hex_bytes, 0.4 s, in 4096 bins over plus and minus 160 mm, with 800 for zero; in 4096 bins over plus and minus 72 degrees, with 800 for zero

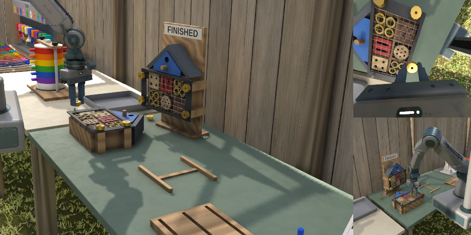R -341 442 1560, 1 100 -1, -59 0 -81, 27. Base. Camera 597, 1 30 95, 100 -3 0

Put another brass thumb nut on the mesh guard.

68B3A77447FD7FB62FD3D800800800
